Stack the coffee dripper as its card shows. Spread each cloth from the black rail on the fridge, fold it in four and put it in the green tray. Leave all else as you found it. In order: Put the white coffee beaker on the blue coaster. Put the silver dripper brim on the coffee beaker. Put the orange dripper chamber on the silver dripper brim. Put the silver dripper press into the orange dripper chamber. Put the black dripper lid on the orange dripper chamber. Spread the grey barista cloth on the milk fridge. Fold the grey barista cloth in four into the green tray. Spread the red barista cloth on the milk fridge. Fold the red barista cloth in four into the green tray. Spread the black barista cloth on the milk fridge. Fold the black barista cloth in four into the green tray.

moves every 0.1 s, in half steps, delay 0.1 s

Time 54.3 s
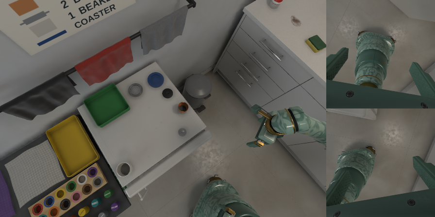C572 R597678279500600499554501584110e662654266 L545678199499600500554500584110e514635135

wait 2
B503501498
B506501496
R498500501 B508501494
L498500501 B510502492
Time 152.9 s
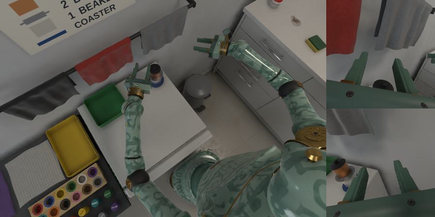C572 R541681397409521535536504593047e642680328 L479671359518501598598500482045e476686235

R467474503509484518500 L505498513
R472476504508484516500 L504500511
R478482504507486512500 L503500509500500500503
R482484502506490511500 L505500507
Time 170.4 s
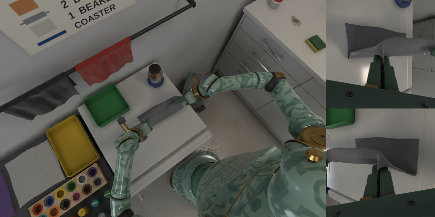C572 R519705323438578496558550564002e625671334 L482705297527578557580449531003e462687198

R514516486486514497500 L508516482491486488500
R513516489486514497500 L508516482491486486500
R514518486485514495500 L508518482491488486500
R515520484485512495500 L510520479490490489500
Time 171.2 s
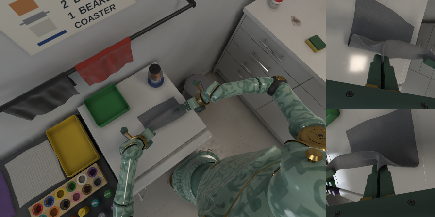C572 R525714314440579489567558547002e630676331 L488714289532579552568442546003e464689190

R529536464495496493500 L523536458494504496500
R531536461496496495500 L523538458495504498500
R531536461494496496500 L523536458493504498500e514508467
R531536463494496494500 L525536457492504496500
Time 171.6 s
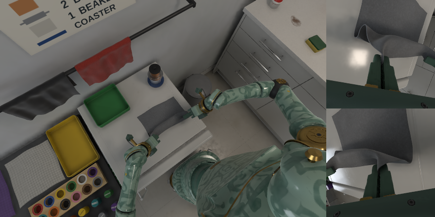C572 R532722305443580483567558546002e634680329 L494722279536580547567442546003e466691183

R531534463495496493500 L525534457492504496500
R532532461495496493500 L525532457492504496500
R529526464494496496500 L522524460495506498500
R526520467494496496500 L521518463495506498500
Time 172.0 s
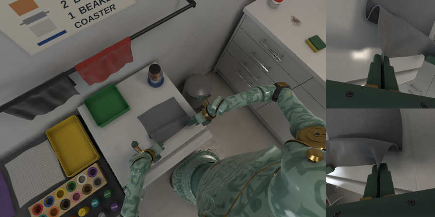C572 R537728297446581478568557546002e637683326 L499728272540581543567442546003e468691176

R521514475496496495500 L515514471495502498500
R515510484 L510510479496502499500
L504504488
R506502500 L500502494
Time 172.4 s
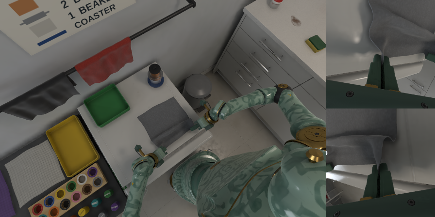C572 R540730293448582475568557546002e639684325 L502730267542581540567442546003e468690174

hold
hold
hold
R506502498 L500502494498500501500
R508502493501500497500 L502502489
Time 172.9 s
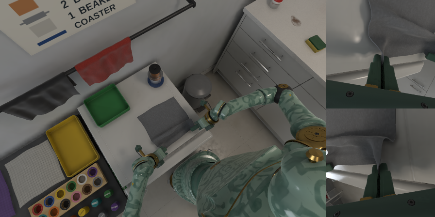C572 R540730292448582475568557546002e639684325 L503730267542581540567442546003e468690174

R511502490 L503502486
R510502488499498498500 L503502484
R510504488 L503502484
R511504490 L503502486
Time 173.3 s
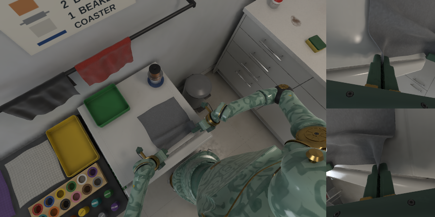C572 R542730290448582474567557546002e640684325 L504730264542581540567442546003e468689171

R511502490 L504502488498498501500
R510502492 L502502489
R507502495 L501500491498500501500
L498500494
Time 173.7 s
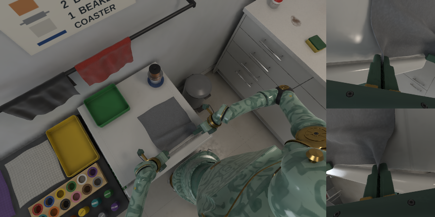C572 R543730288448582474567557546002e641685324 L505730262542582539567442547003e469689170

hold
hold
R503502501501500497513 L497502497501500502512
hold
hold
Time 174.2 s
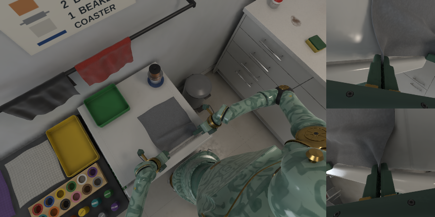C572 R544731288449582475568557547015e641685324 L505730262542582540567443547015e469688169

hold
hold
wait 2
R505494502501500502500 L495494498
R512490509501500502503 L489490493500500500503
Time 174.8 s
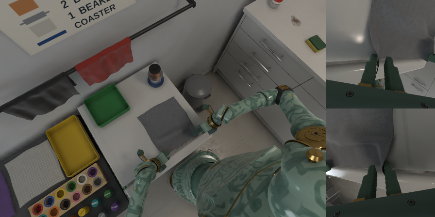C572 R544730288449582475568557547015e641684324 L504730262542582540567443547015e468688169

R518486515 L483484487
R521480518500498500500 L477480485498502501500e487478488
R520476520502494499500 L474478486499506503500e485478495
R518476525503490497506 L471478489498510505506
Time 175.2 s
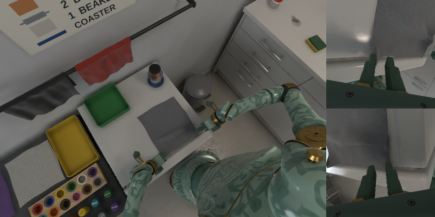C572 R548726292449582474567556549018e646680326 L499726259542582538569444546018e465683166

R517476528506486494500 L468476495495516508500
R515476529509482490503 L470476498493520511504
R512476528509480488500 L470476500493520511500
R510476528509478488503 L470476500493522511503
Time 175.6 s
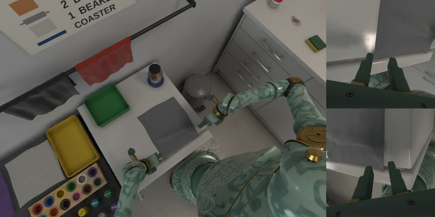C572 R552721299458587474563549560027e645673330 L493721258540587529579451538028e460678171

R506478530509478490500 L469480503494522513500
R504482528507478491500 L472484506496522512500
R499488526507478491500 L477488513495522510500
R492494526508478493503 L481494518495522510500
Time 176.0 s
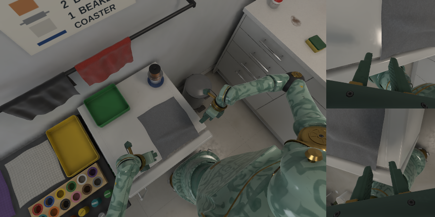C572 R552717305469591473555540573030e641668334 L486717260536591519588460526031e457676178

R488498526508478493500 L482498519497522510500
R488496526508478493500 L482496519497522510504
R489496523508478493500 L482496519497522510500
R489496523508478493503 L482496519497522510500
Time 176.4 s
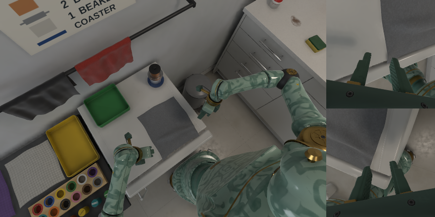C572 R549716311480595474541532585036e633666336 L481716265531594509594468509035e456677188

R488496526508478493500 L482496519497522510500
R488496526508478493500 L482496519497522510503
R490496525509478495500 L482498519497522510500
R491496522507480495500 L483498517497522510500
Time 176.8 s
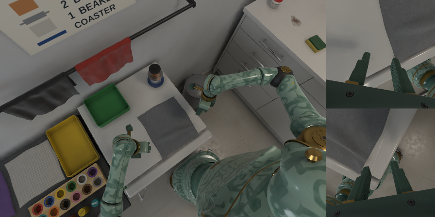C572 R547716316487597477529526592036e626664337 L477716269526596503596474495038e455676196

R490496521507482495500 L485496516499520509500
R492496520506482494503 L487496516498516507500e504502528
R494496517505484496500 L488498513498514507500
R492498513505488496500 L490498512498512505503
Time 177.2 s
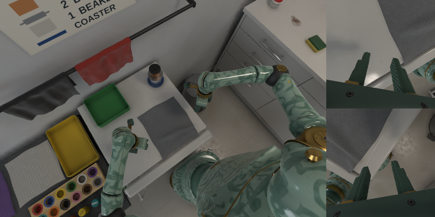C572 R545715321494598480517521596039e621662337 L474715272521598498596479482038e456676203

R494498513505490496500 L491496510498510505500
R496498512503490497500 L492498507499510504500
R496498508502492499500 L494498506499508504500
R498498505502494499500 L495498504499506503500
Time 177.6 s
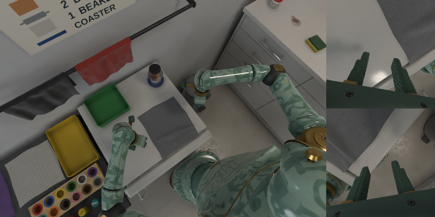C572 R544715324498598482510518598039e618661337 L472715274518598495595482475041e456675206

R501498502502498499500
hold
hold
R496500501502496499500 L500500506503504501500
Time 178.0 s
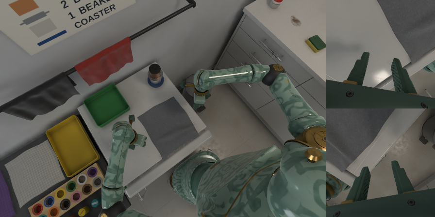C572 R544715324498599483509517598039e617661337 L472715275517598495595482473041e456675207

R489502506503492501500 L498502513503508503500
R482504509503486501500 L499504522501514504500
R478504510504480501500 L499504528501518504500
R474504516507476502500 L498504537504522505500
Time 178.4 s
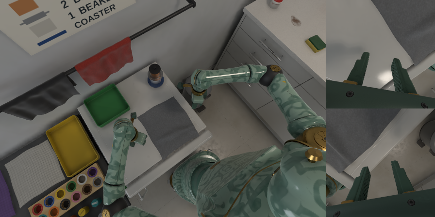C572 R540716326499599485499515599039e613661337 L471716279515599494592484464041e457676212

R470506517507474502500 L497504539506526506500
R469506515507474502500 L498504541506528506500
R468506516507474502500 L499506543505526507500e526516542
R468506518507474502500 L499506543505526507500
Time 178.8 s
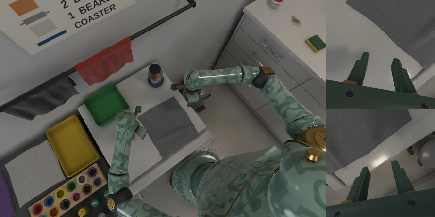C572 R533717330501599490478510597039e605662335 L471717288509599495583490446041e462678221

R468506518507472502500 L499506543506528506497
R468506518508472504500 L498504541506528506500
R469506515508474504500 L498506541505526507500
R469506515507474502500 L499506543507526508500
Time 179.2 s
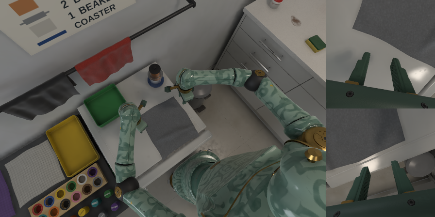C572 R526719334501600495458505591039e598664332 L470719298504600497570495429038e468680229

R469508515507476502500 L499506543506524506500
R472512512507480502500 L498512535504520505500
R474518511505486502500 L500518530504514505500
R479524508503492501500 L503524525503508503500
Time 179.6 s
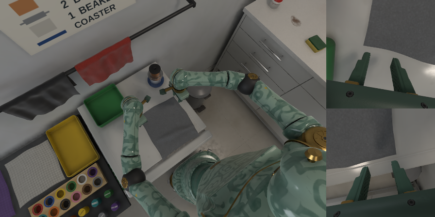C572 R519722337500600500444501583039e591665328 L470722307500600500558499418038e473682236

R484526504 L503526520503504501500
R488524502 L502524512
R491518499501500502500 L503518508
R497508499 L501508504
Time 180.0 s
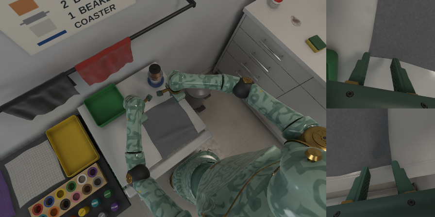C572 R516727338500600500443500582039e587668326 L470727310500600500557500418038e476683238

hold
R500500500
hold
hold
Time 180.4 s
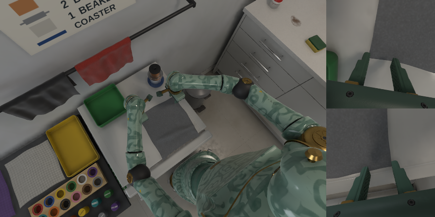C572 R516727338500600500443500582039e587668325 L470727310500600500557500418038e476683238

R504504499500500500497 L499506496
R504512499 L496514495500500500497
R504516499 L495516493
R504514499 L496516495
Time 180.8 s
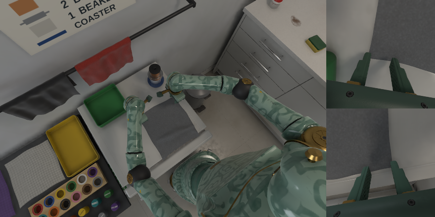C572 R517730338500600500443500582036e588669325 L469730309500600500557500418035e477684237

R504514499 L497516497
R502516499 L499516498
R500514500 L501514497
R500512500 L502512499
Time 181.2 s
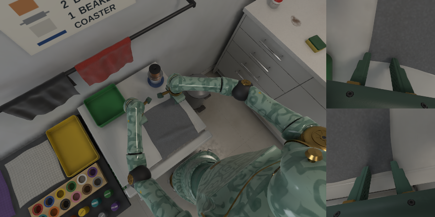C572 R517733338500600500443500582036e588671324 L469733309500600500557500418035e477685237

hold
hold
R502500499500500500497 L500500500
hold
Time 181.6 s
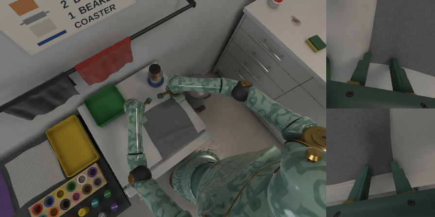C572 R517734338500600500443500582033e588671324 L469734309500600500557500418035e477685237

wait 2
R499502498 L501500497
R499504498 L501504497
R502506499 L500504500
L500504500
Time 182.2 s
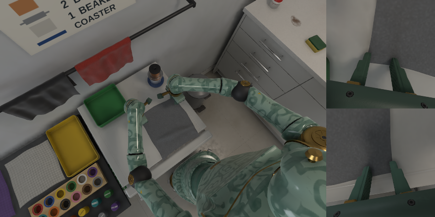C572 R517734338500600500443500582033e588671324 L469735309500600500557501418035e477685237

hold
hold
R502506499500500500496 L500506500500500500497
hold
L499506498498500501497
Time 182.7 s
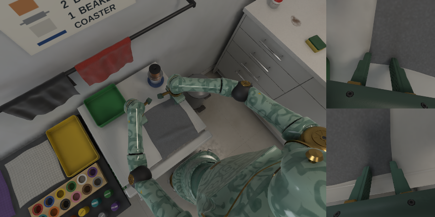C572 R517734338499600500443499582029e588672324 L469735309500600501557501418032e478685237

hold
L500506500500500500500
hold
R500508500499500498496 L499506498500500500497
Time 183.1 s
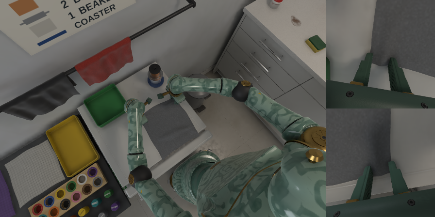C572 R517734338499600500443499582029e588672324 L469735309500600501557501418029e478685237

hold
hold
hold
R502506499500500500495 L500506500498500501497
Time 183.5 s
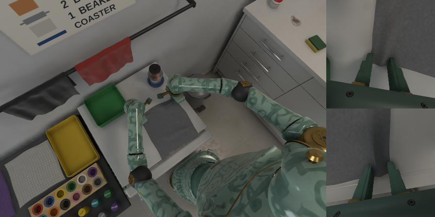C572 R517734338500600500443500582026e587671324 L469735309500600501557501418026e478686237

hold
L499506498500500500497
hold
hold
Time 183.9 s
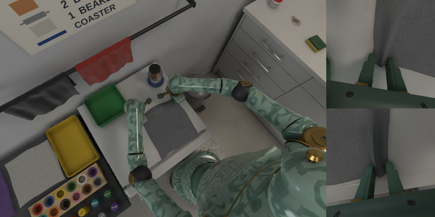C572 R517734338499600500443500582021e588671324 L469735309500600501557501418020e478685237

hold
R502508499500500500497 L499506498500500500497
hold
hold
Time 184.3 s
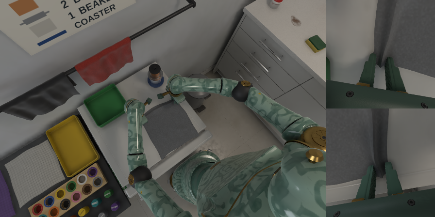C572 R517734337499600500443500582018e588672324 L469735309500600501557501418018e477686237

hold
R501506502501500497495 L499506498498500501497
hold
L500506500500500500497
hold
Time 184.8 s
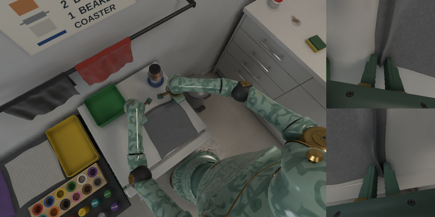C572 R517734337500600500443500582013e587671324 L469735309500600501556501417012e477686237

hold
hold
R500508500500500500494 L499506498497500499497
R500508500500500500494
L500506500500498500497
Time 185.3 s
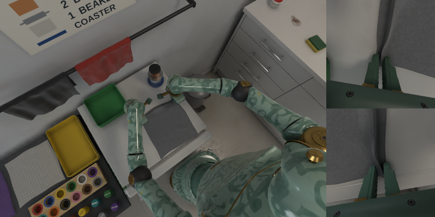C572 R517734337500600500443500582005e587671324 L469735309500600500556500417008e478685237

R503506501500500500495
hold
hold
hold
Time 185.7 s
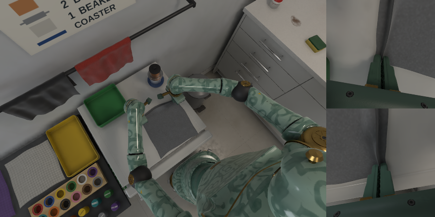C572 R517734337500600500443500582002e588671324 L469735309500600501557500418003e478685237

R501508502
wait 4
R504496499 L501494497
R505484496 L504482492498502501500
R505470490 L507468489501502502500e495502491
R508462482503500501500 L510460481
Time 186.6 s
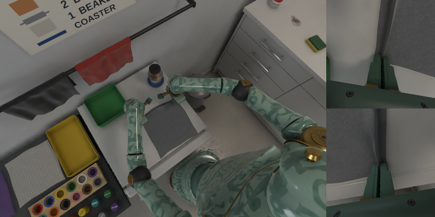C572 R517732337500600500443500582002e589670325 L470732308500600500556500417003e477686236

R513462478505500502500 L513462476503500503500
R515466476506500504500 L516466473506500504500
R516468473506500504500 L517468470506500504500
R517470470508500504500 L519470470506500504500
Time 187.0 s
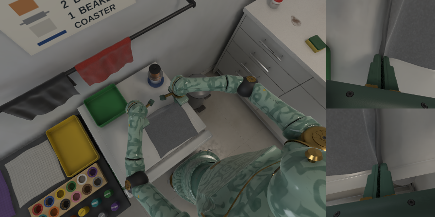C572 R520724332497600504443495582002e595668329 L473724303497600504556505417003e472687229

R518474468508500505500 L518476468508500504500
R517482466508500505500 L519482465508500505500
R519488465508500505500 L522488462509500507500
R521490465511500507500 L522492462509500507500e494514460
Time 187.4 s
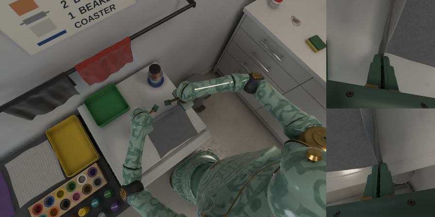C572 R524719324493599511444487582002e600667332 L477719295492599511556514418003e469688221

R521490463511500507500 L522492462510500505500
R521492463511500507500 L522492460510500505500
R519496463509500507500 L522498460508500505500
R521502463508500505500 L521502463508500505500
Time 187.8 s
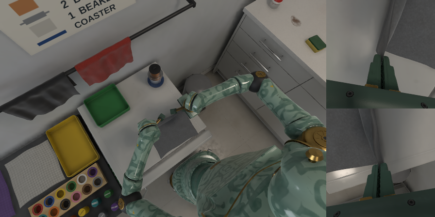C572 R529718316487597519445477580002e604666333 L482717287487597519555523420003e467690211

R521508465508500505500 L523508464506500506500
R519512465508500505500 L522514462506500504500e508518463
R521514463506500504500 L521516463506500504500e512520462
R521516463506500504500 L521516463506500504500
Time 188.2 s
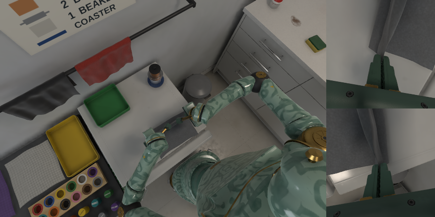C572 R534720308483595525446470579002e605669332 L487720279483595525554530421003e469694202

R519520465508500504500 L521518465506500504500
R518522468508500504500 L520522467506500504500
R515524471508500504500 L517526470506500506500
R514524474506500506500 L516526475506500506500
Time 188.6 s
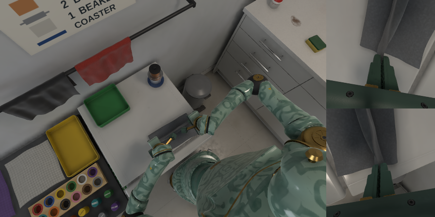C572 R538724301480593530447464577002e604672331 L491724271480593529553536423003e471697193

R512518481506500504500 L512518481506500504500
R510514486505500502500 L507512485505500502500
R504508492e502514493 L504508492
hold
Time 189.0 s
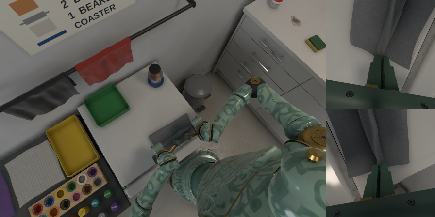C572 R540728297478591534448460575002e604676329 L493728267477591533551540424003e473698188

hold
hold
hold
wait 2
L500500500
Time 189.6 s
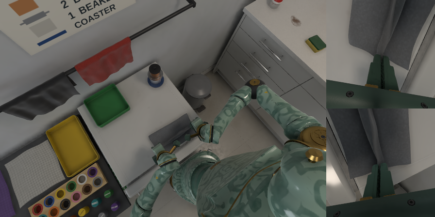C572 R540728297478591534448460575002e605676329 L493728267477592533551540424003e473698188

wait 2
R502502495 L502504495
R505506490 L505508490
R506508487501500502500 L505510490
R504510488 L505510490
